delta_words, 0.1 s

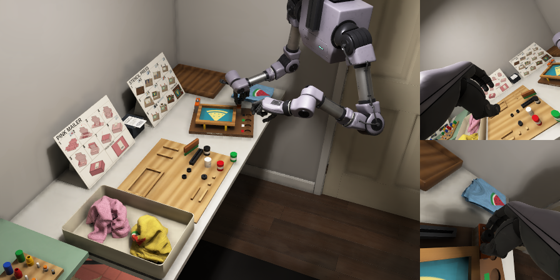R 184 1350 2258, 0 100 0, 57 0 82, 36, tips 15 21 125, 23 72 125, 5 72 125, -11 40 65, -27 38 59. L 224 1038 1612, -47 84 25, 74 54 -40, 40, tips 15 -19 124, 23 -74 126, 5 -74 125, -11 -40 66, -27 -38 59. Base. Camera 1450, 1 59 81, 100 -1 0

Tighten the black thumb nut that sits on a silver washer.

R right 1 down 1 ccw 28 open 1t500500500i500500500m500500500r500500501l500500501 L right 1 close 1t500499500i500501500m500500500r500500500l500500500 B500500500
